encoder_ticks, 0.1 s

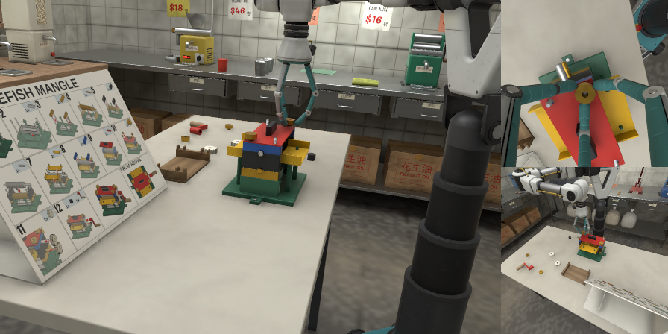R joints 83 69 -90 125 -96 85 142, 356 -241 153, -1 1 -100, -7 100 2, 27, tips 0 -19 200, 17 11 200, -17 10 199. Torso joints 457. Base. Camera 823 756 413, -33 -88 -34, -94 33 6
2992,2839,1021,3470,961,3020,3660,27,0,-19,200,17,11,200,-17,10,199,457,0,0,2048

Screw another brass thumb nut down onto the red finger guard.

3014,2831,1001,3470,963,3024,3288,33,0,-22,200,20,12,200,-20,11,199,456,0,0,2048
